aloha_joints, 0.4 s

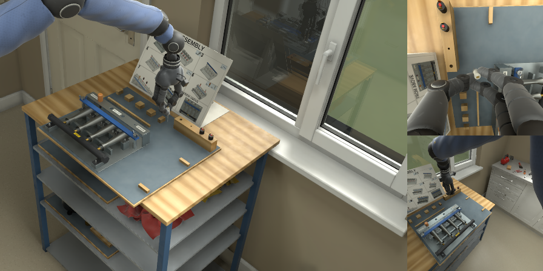R joints -11 128 -41 79 -44 45 -39, 426 -1023 1049, -4 1 -100, -60 80 3, 0, tips 0 -9 175, 15 14 178, -15 -1 173. Torso joints 669. Base. Camera -1074 -880 2131, 77 -15 -62, -10 -99 12
[-0.196, 2.226, -0.710, 1.380, -0.770, 0.793, -0.688, 0.00, 0.000, -0.009, 0.175, 0.015, 0.014, 0.178, -0.015, -0.001, 0.173, 0.669, 0.000, 0.000, 0.000]

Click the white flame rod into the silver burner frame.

[-0.097, 2.282, -0.676, 1.612, -0.868, 0.724, -0.486, 0.00, 0.000, 0.024, 0.153, 0.015, -0.021, 0.159, -0.015, -0.019, 0.162, 0.668, 0.000, 0.000, 0.000]
